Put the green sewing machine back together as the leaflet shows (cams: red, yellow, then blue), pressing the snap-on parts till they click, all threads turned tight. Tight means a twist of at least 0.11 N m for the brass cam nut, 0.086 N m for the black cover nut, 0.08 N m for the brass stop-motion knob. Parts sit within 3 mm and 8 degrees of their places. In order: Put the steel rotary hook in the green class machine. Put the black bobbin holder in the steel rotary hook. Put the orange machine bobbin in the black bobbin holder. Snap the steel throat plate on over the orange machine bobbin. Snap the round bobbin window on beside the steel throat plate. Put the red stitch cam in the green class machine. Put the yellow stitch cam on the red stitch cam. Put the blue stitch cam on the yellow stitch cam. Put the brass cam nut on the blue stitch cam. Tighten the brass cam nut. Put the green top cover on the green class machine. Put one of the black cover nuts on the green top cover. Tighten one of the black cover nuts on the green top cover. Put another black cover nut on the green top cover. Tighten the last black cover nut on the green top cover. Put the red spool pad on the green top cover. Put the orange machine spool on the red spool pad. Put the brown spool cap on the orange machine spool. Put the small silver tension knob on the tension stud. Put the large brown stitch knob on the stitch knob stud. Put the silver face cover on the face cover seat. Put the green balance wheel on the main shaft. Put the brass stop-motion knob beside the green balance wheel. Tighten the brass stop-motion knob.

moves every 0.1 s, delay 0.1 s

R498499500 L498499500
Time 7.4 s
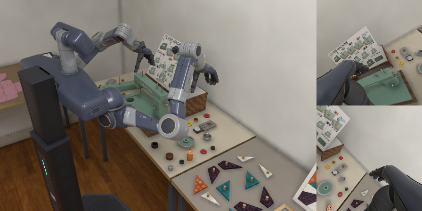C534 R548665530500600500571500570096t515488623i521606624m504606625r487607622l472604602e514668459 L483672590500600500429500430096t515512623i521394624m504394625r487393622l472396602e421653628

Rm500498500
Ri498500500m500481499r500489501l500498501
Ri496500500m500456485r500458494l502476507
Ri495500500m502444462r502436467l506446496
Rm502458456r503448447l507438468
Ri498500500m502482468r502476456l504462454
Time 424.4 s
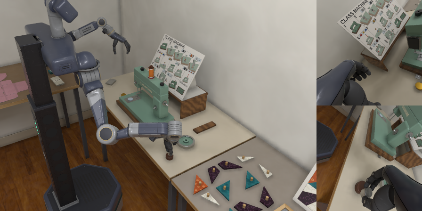C534 R516759529515599494476510597018t515530624i524563625m506564625r490543556l478542551e444715505 L436709720503599489400503495069t515495624i521411626m504411626r487411622l473411609e338688714

R487489546496486489500e490510506
R485489545496486488500e491511507
R483490544497487488500e492511508
R482491543497487488500
R481491543497487488500
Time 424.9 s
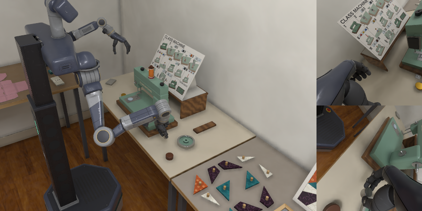C534 R509753554539592493456525586018t515530624i524563625m506564625r490543556l478542551e439722509 L436709720503599489400503495069t515495624i521411626m504411626r487411622l473411609e338688714

R480491542497487488500
R479491541498487488500
R478492540498487488500e497506507
R478493538498487487500e499505506
R477493537498488487500e499506508
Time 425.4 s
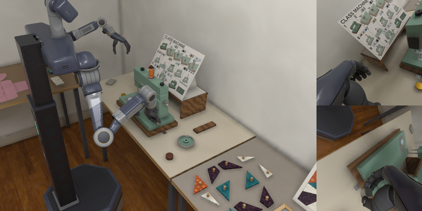C534 R499748577560580500444542571018t515530624i524563625m506564625r490543556l478542551e436727514 L436709720503599489400503495069t515495624i521411626m504411626r487411622l473411609e338688714

R476493537498488487500
R476493537498488486500
R476494536498488486500
R475494535498488486500
R475494534498488486500
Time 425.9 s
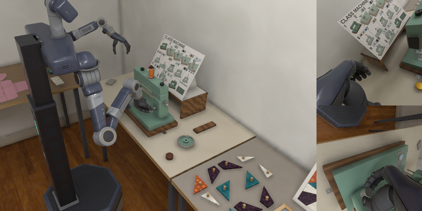C534 R486744599578562513443560556018t515530624i524563625m506564625r490543556l478542551e437730518 L436709720503599489400503495069t515495624i521411626m504411626r487411622l473411609e338688714

R475495533498489486500
R475496533498489486500
R475495533498489486500e512507524
R476495532498489485500e509508528
R476496532498489485500e507508529
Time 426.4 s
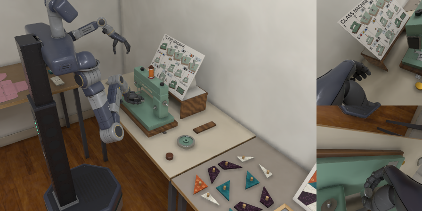C534 R473740618587540529451577541018t515530624i524563625m506564625r490543556l478542551e444732528 L436709720503599489400503495069t515495624i521411626m504411626r487411622l473411609e338688714

R476496531498490485500e504508530
R476496531498490485500e499508531
R477496531498490485500e494508531
R479496531497491484500e491508531
R481495531497491485500
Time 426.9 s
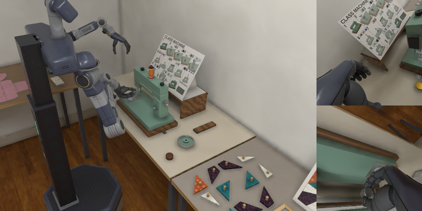C534 R459737639588513545472592528018t515530624i524563625m506564625r490543556l478542551e443738548 L436709721503599489400503495069t515495624i521411626m504411626r487411622l473411609e338688714

R485494528498492487500
R491494524498493489500
R497494517499495493500
R500495511499497496500
R500497505
